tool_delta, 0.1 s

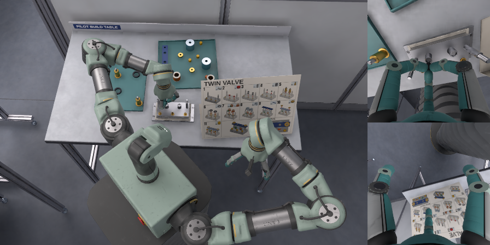R 217 1146 427, 0 100 0, -64 0 77, 142, tips 0 -82 147, 71 41 147, -71 41 147. L -108 1348 792, 0 100 1, 98 0 20, 6, tips 0 11 132, 10 -6 132, -10 -6 132. Base. Camera 1436, -2 89 45, 100 2 0

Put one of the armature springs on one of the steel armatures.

R500500500500500500500 L501500503500500500494t500496498i495503497m505502497 B500500500
